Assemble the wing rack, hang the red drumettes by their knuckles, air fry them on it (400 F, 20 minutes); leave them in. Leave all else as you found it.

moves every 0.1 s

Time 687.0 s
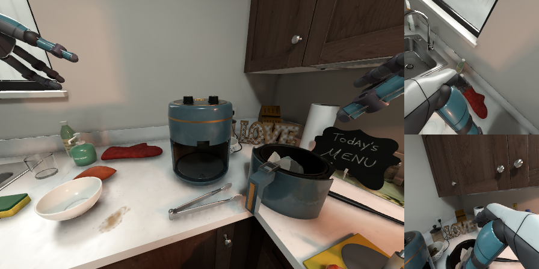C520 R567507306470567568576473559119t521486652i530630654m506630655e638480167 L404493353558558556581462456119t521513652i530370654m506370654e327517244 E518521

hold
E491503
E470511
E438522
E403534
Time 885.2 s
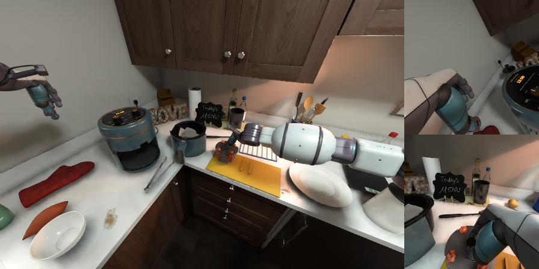C536 R537634403459589519542500591010t521534653i524575655m509554589e639566297 L363556365487597521550524417050t522477653i530407654m506407654e332508227 E500536

Rt501517496i503483495m500500496
Ri503483494m500500496
Ri503482494m500500496
Rt502518495m500500496
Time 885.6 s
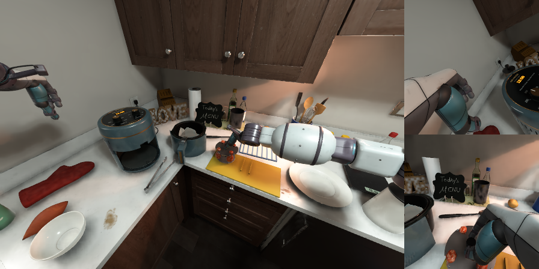C536 R537634403459589519542500591009t521534653i524575655m509554585e639566297 L363556365487597521550524417050t522477653i530407654m506407654e332508227 E500536

R500498500t502519495i503481493m500500496
R500494500i503480493m500500496
R500489500t502520495m500501497
R500484500t502523493i504477491
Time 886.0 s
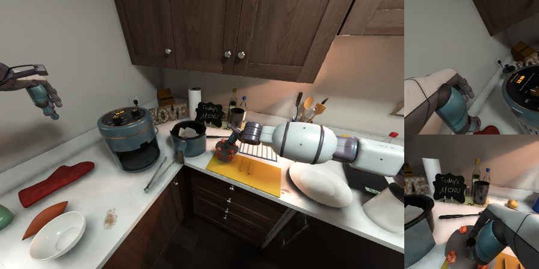C536 R537632403459589519542500591009t520534653i524575655m509554580e639565297 L363556365487597521550524417050t522477653i530407654m506407654e332508226 E500536

R499477499t504526492i505475490m500502498
R500466499t504528491i505473489e503483500
R500457500t504529491i504472489e503478500
R501454500t505528491e503478500
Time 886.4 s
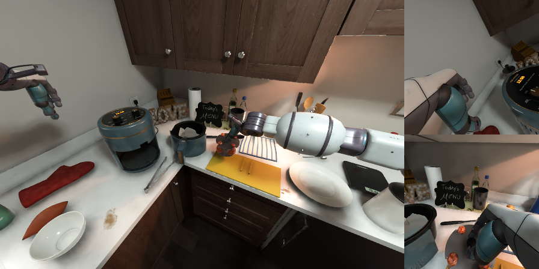C536 R537619403459589519542500591009t519535653i524574655m509556578e640560297 L363556365487597521550524417050t522477653i530407654m506407654e332508227 E500536

R500456498t507528491e502481500
R500456499e501481501
R496455502e498481504
R490458505e493482509
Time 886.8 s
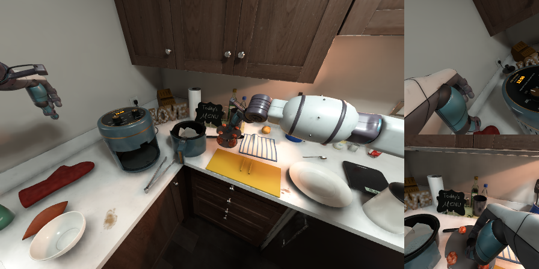C536 R537602403459589519542500591010t520535653i524574655m509556578e641552297 L363556365487597521550524417050t522477653i530407654m506407654e331508226 E500536

R480465509e485485516
R471471516e476487523
R463482520e469492529
R459493522e465497531
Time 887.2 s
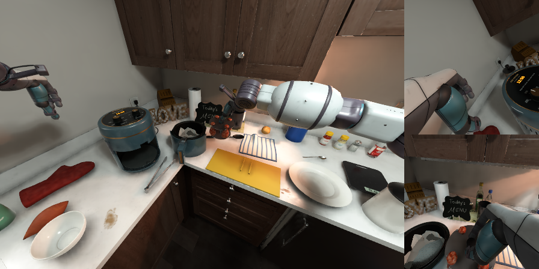C536 R525593410459589519542500591010t520535653i524574655m509556578e632547306 L363556365487597521550524417050t522477653i530407654m506407654e332508227 E500536

R458499523e463500531
R458498523e462499529
R458499522e461499527
R458499522e460500525
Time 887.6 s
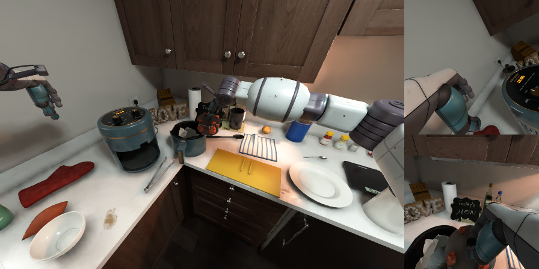C536 R508593420459589518542500591010t520535653i524574655m509556578e617547317 L363556365487597521550524417050t522477653i530407654m506407654e332508227 E500536

R458498522e459500524
R458500522t507529491e458501522
R459501522e458501520
R461498522e458499518
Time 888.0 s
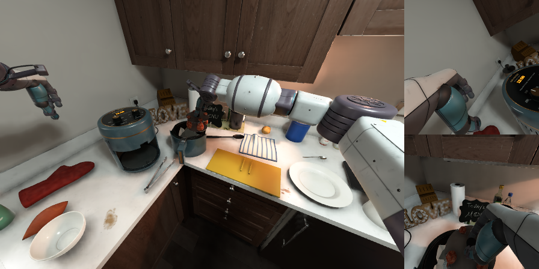C536 R491593429459589518541500591010t522535653i524574655m509556578e600547327 L363556365487597521550524417050t522477653i530407654m506407654e332508226 E500536

R466498518e463499514
R473500513e471501511
R484499508e481500506
R494499504e492501503
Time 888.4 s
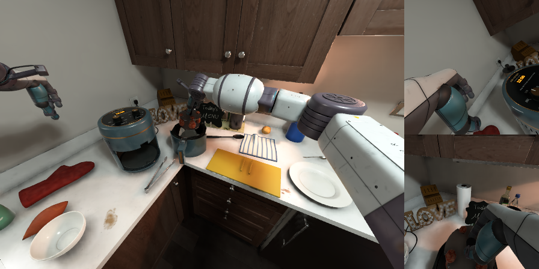C536 R482594434459589519542500591010t522535653i524574655m509556578e588547332 L363557365487597521550524417050t522477653i530407654m506407654e332508227 E500536

Re499500500
hold
hold
hold
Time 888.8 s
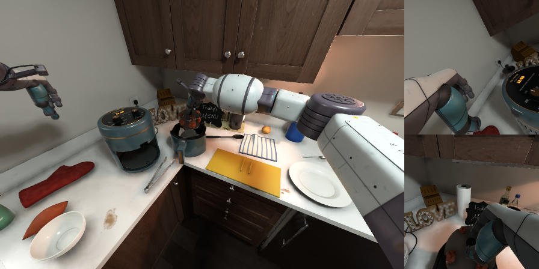C536 R481593435459589519542500591010t522535653i524574655m509556578e587547332 L363556365487597521550524417050t522477653i530407654m506407654e331508227 E500536

hold
hold
R500498499
hold
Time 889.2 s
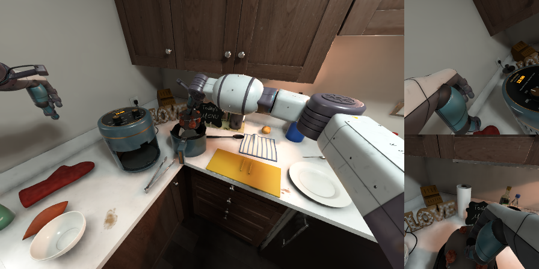C536 R481593435459589519542500591010t522535653i524574655m509556578e588547332 L363556365487597521550524417050t522477653i530407654m506407654e332508227 E500536

R500498498
hold
hold
hold
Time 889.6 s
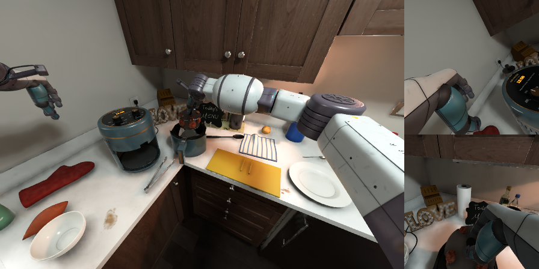C536 R481593434459589519542500591010t522535653i524574655m509556578e588547332 L363556365487597521550524417050t522477653i530407654m506407654e332508227 E500536

hold
hold
R496507499
R492518500
R493530500e493514502
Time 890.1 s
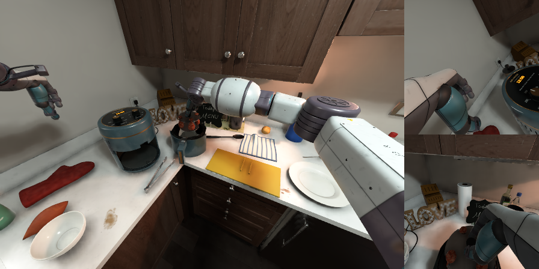C536 R479598435459589519542500591010t522535653i524574655m509556578e586549332 L363556365487597521550524417050t522477653i530407654m506407654e332508227 E500536

R497533500e497515501
R500534500e499516500
R501534499e498518499
R501533499e498518499
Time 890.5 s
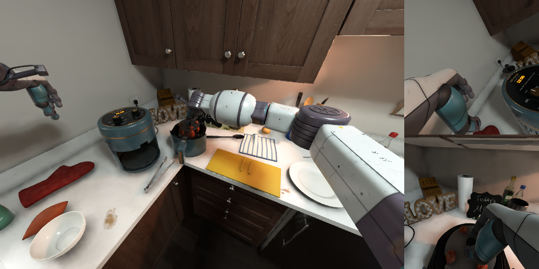C536 R479613434459589519542500591010t522535653i524574655m509556578e585556332 L363556365487597521550524417050t522477653i530407654m506407654e332508227 E500536

R500531499e498516499
R500528499e498515500
R500520500e498511499
R501511500e499506499
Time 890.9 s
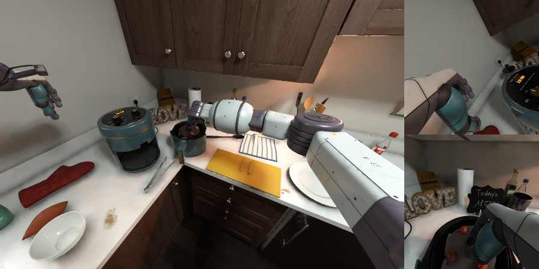C536 R479623434459589519542500591010t522535653i524574655m509556578e584562332 L363556365487597521550524417050t522477653i530407654m506407654e332508226 E500536

R501508499e499504500
R501507499e499504500
R500505499e499503500
R500501500
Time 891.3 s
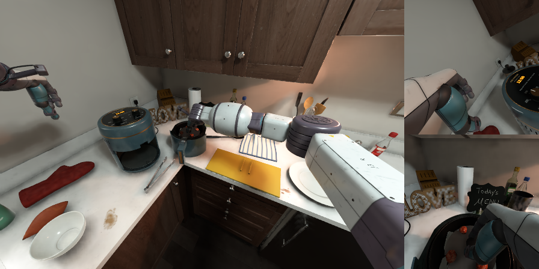C536 R479626435459589519542500591010t522535653i524574655m509556578e584564332 L363556365487597521550524417050t522477653i530407654m506407654e332508227 E500536

hold
hold
Rt503529490
hold
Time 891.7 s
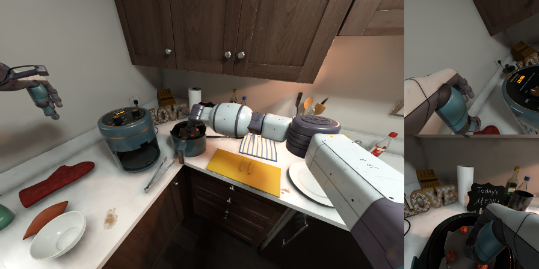C536 R479627435459589519542500591010t522535653i524574655m509556578e584564332 L363557365487597521550524417050t522477653i530407654m506407654e332508227 E500536

hold
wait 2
R500500500t502517495i502483494
Rt500503499i500497499
Rt500499500i500501500
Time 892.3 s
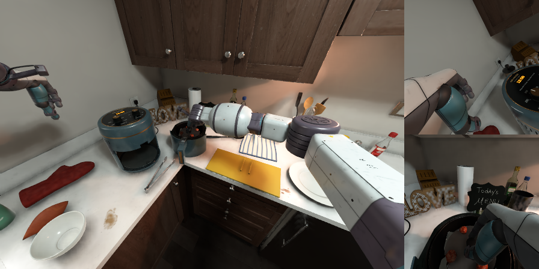C536 R479627435459589519542500591011t522534653i524575655m509556578e584564332 L363557365487597521550524417050t522477653i530407654m506407654e332508227 E500536

R500499499
R500498499t501500500
R500494500t500499500i500500499
R500483500t500496500i500503500
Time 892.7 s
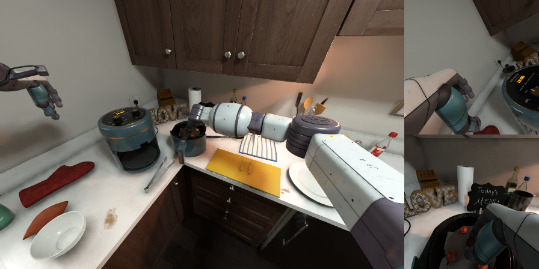C536 R479626435459589519542500591013t522533653i524577655m509556578e584564332 L363557365487597521550524417050t522477653i530407654m506407654e332508227 E500536

R500472499t500493500i499510499m500500502
R500464493t500492500i499512500m500498509e506480501
R499465487501499498500t500496500i499508500m500499510e508478501
R497473482504492491500t499500500m500499509e508478500
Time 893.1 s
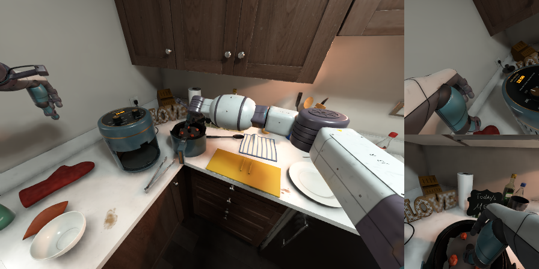C536 R479613432459589520541499591025t522525653i523588655m509554586e586557332 L363556365487597521550524417050t522477653i530407654m506407654e332508227 E500536

R496485480508485484500t500502500m499500506e507479500
R495491475511480478500
R494494469513478475500i500499500m500500502
R493496463514477474500t500501500m500500501e507477498
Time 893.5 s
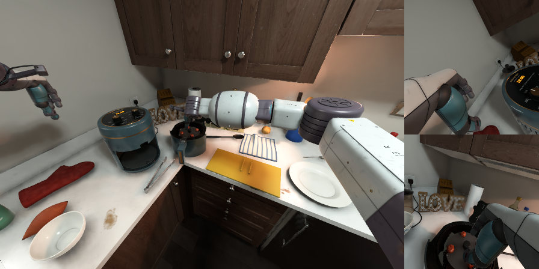C536 R478609422479595525515478596024t522527653i523589655m508554592e589549331 L363556365487597521550524417050t522477653i530407654m506407654e332508226 E500536

R494497461514477475500e506475497
R494499460513477475500e505475497
R495499461513477474500e503476498
R495501461513477474500e501476498
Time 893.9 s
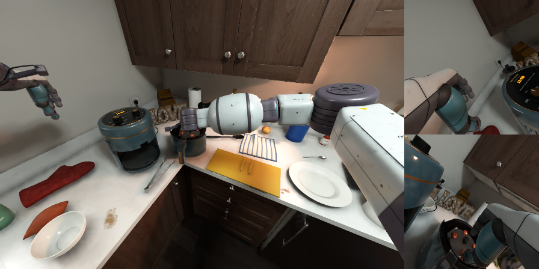C536 R476608407503591541473461588022t522528653i523588655m508554592e591539331 L363556365487597521550524417050t522477653i530407654m506407654e332508227 E500536

R495500461513477474500e500475498
R494499460513477475500e498472497
R495501460512477474500e495473498
R496501461513477474500e493472498
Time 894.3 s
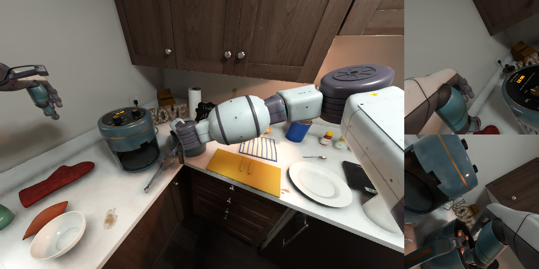C536 R475608392517577561434463565022t522528653i523588655m508554592e590529330 L363556365487597521550524417050t522477653i530407654m506407654e332508227 E500536

R497502463513478474500e491472498
R497506466513478475500e489473498
R497509470513477475500e488475498
R499517472515477478500e494491500
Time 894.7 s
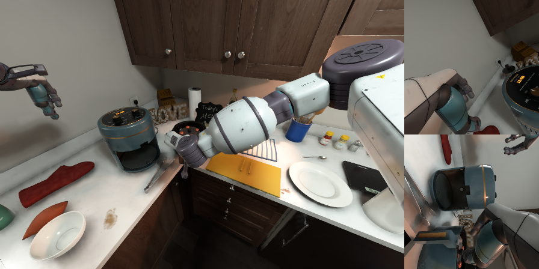C536 R473609379518557580408482534022t522528653i523588655m508554592e586519329 L363556365487597521550524417050t522477653i530407654m506407654e332508227 E500536

R501524476517477483500e511520501
R503535484518478490500e524547501
R506543493519478497500e529560499
R506548498518479501500e534569495
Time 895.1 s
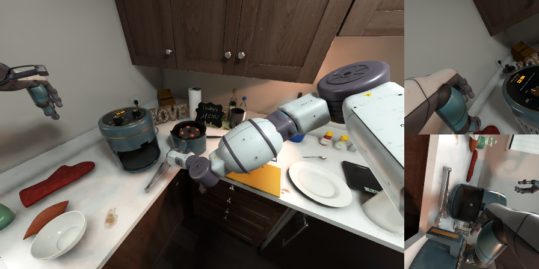C536 R473620372498533594400494500022t522528653i523588655m508554592e593533330 L363556365488597521550524417050t522477653i530407654m506407654e332508227 E500536

R505548501517480502500e540577488
R504540503514484501500e538572482
R504531504511488501500e530558481
R503518503506492501500e519535486
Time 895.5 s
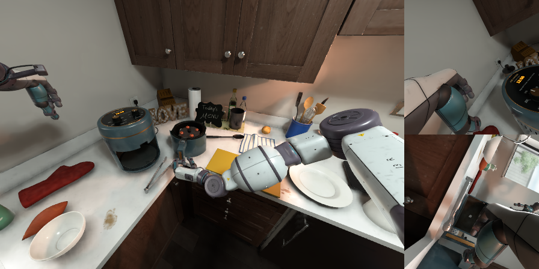C536 R473635372476513596403495477022t522528653i523588655m508554592e606559323 L363556365487597521550524417050t522477653i530407654m506407654e331508226 E500536

Re509517493
R500501502501499500500
hold
hold
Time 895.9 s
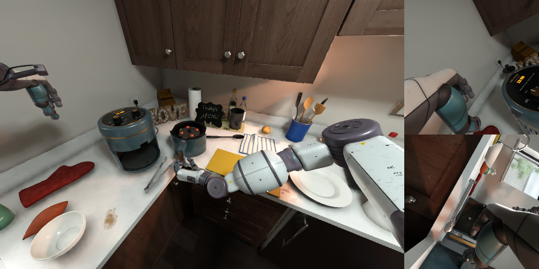C536 R474637372473511596404495474022t522528653i523588655m508554592e608563322 L363556365487597521550524417050t522477653i530407654m506407654e332508227 E500536

hold
hold
R501500501
R501500501
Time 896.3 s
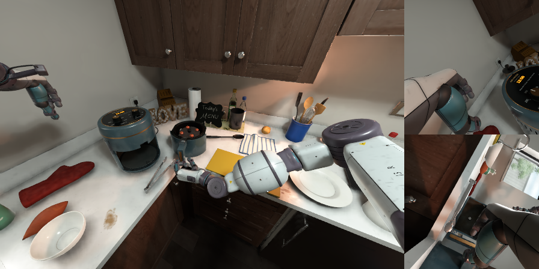C536 R474637373473511596404495474022t522528653i523588655m508554592e608563322 L363556365487597521550524417050t522477653i530407654m506407654e332508227 E500536

hold
hold
Rt501500500i499502500m500500501
Rt526506500i500518500m500500511
Rt553535488i501548493m498521546
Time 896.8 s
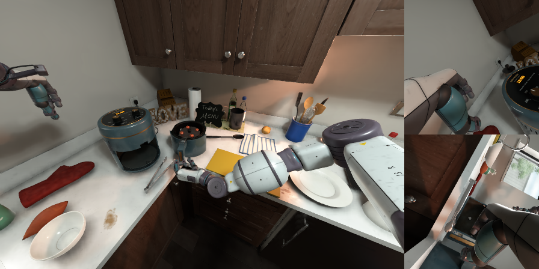C536 R474637373473511596404495474025t537531654i522599655m508553600e608563322 L363556365487597521550524417050t522477653i530407654m506407654e332508227 E500536

Rt562560469i506571477m496579560
Rt538576450i511561472m498621528
Rt499570447i510535478m500611485
Rt482545466i509514488
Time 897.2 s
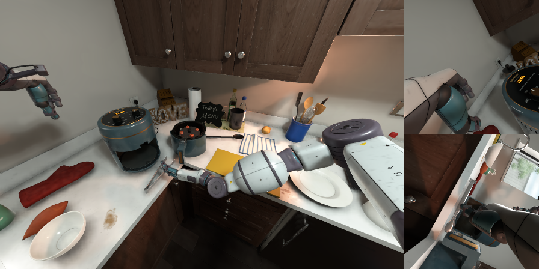C536 R474637372473511596404495474036t585617599i533669628m506678636e608563322 L363556365487597521550524417050t522477653i530407654m506407654e332508227 E500536

Rt488518487i506507493m501515489
Rt496503499i502491506m501493506
Rt503497502i498461515m501467518
Rt503496503i497438509m500441514
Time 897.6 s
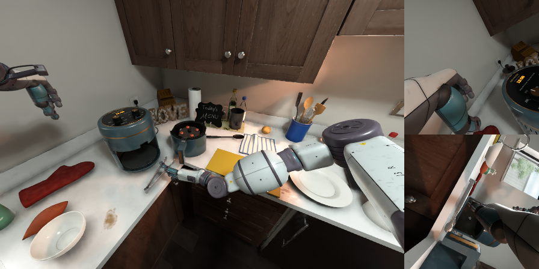C536 R474637373473511596404495474008t578625594i535645639m507663644e608563322 L363556365487597521550524417050t522477653i530407654m506407654e332508227 E500536

Rt503496503i498447498m500437500
Rt506495502i499468490m500455490
hold
Rt503496503
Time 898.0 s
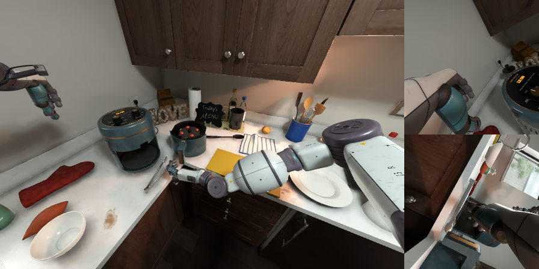C536 R474637373473511596404495474000t583619596i533601630m507606638e608563322 L363556365487597521550524417050t522477653i530407654m506407654e332508227 E500536

hold
R499501504
R495503514
R492505526e489502506
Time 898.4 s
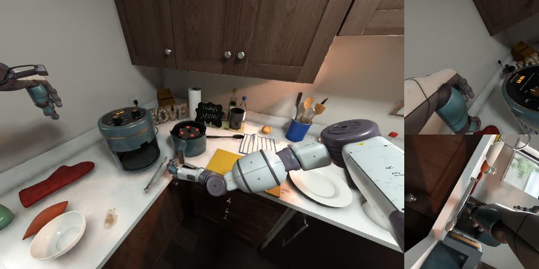C536 R473638376473511596404495474000t584618599i533600630m507605638e607564322 L363556365487597521550524417050t522477653i530407654m506407654e331508227 E500536

R489506536500499500500e484503508
R488507538e483503508
R490506534e485504506
R492505526e487503504
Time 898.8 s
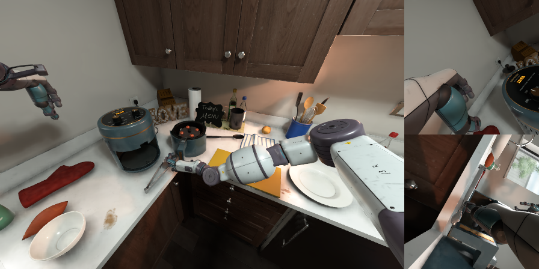C536 R469640390472511596404495473000t584617599i533600630m507605638e601565325 L363556365487597521550524417050t522477653i530407654m506407654e332508226 E500536

R496503521e491503503
R498502518e493502503
R499503517e495502503
R499501515e495501502
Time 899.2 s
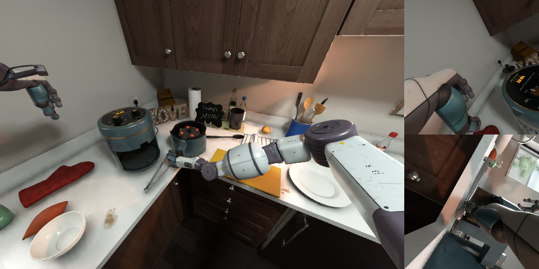C536 R467642397472511595404495473000t584617599i533600630m507605638e598566326 L363556365487597521550524417050t522477653i530407654m506407654e332508227 E500536

R500500510e497500501
hold
R500501499
hold
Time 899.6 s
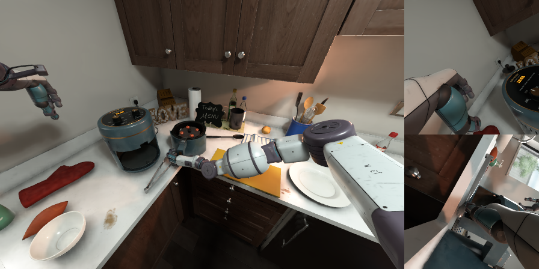C536 R468642399472511595404495473000t584617599i533600630m507605638e597567327 L363556365487597521550524417050t522477653i530407654m506407654e332508227 E500536

hold
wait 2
R499501500
hold
hold
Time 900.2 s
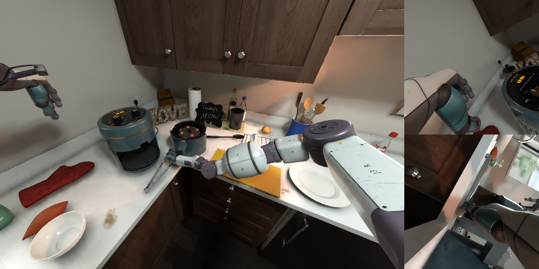C536 R467642399472511595404495473000t584617599i533600630m507605638e597567327 L363556365487597521550524417050t522477653i530407654m506407654e332508227 E500536

hold
Ri499493504m499492505
Ri500493504m498492505
Ri501486495m499489501
Ri501486495m501485494
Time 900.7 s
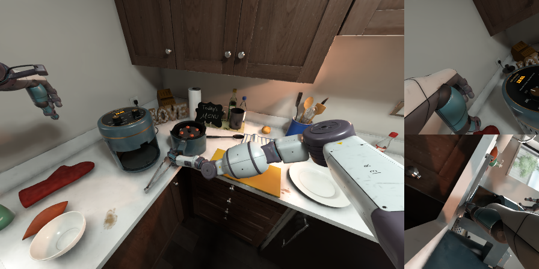C536 R467642399472511595404495473000t584617599i533591632m505597642e597567327 L363556365487597521550524417050t522477653i530407654m506407654e332508227 E500536

Ri500487494m502485494
Ri499488493m501486493
Ri499488492m500487492
Ri499489492m500487491
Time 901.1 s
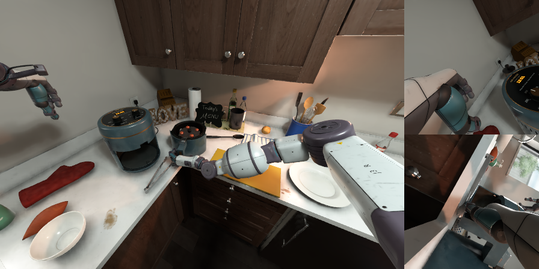C536 R467642399472511595404495473000t584617599i533574622m507578632e597567327 L363556365487597521550524417050t522477653i530407654m506407654e332508227 E500536

Ri499490491m500488491
Ri498491491m500489490
Ri498492491m500490490
Ri498494493m500491489
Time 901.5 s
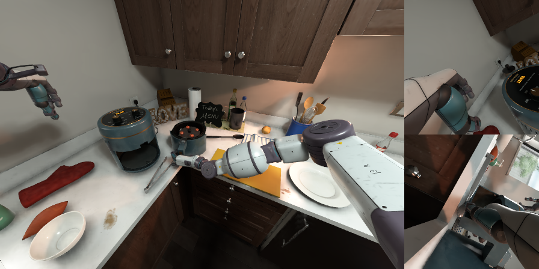C536 R467642399473511596404495473000t583617599i531563612m507563620e597567326 L363556365487597521550524417050t522477653i530407654m506407654e332508226 E500536

Ri500497495m499492489
Ri500499498m501493489
R499500499i500500499m501494488
R498500500i500501499m501495488
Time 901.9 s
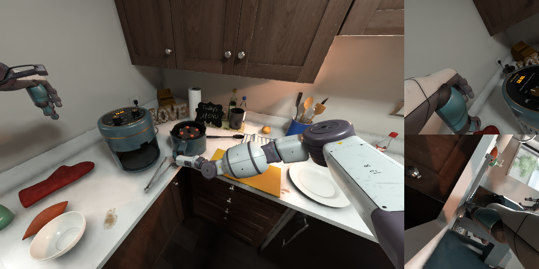C536 R467642399472511595404495473000t584618598i531560610m507553605e597567327 L363556365487597521550524417050t522477653i530407654m506407654e332508227 E500536

R498500501m500496488
R498500501m500496488
R498499501
R498499500i500499497m500497488
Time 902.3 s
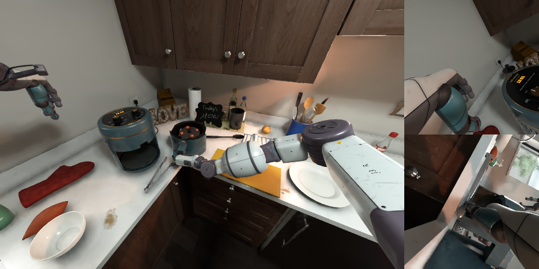C536 R466642400472513595404495472000t584618598i531560609m507549599e596567327 L363556365487597521550524417050t522477653i530407654m506407654e332508226 E500536

Ri500497495m500497488
R500499499502500501500i500497495m500497488
Rm500497488
Rm500498488
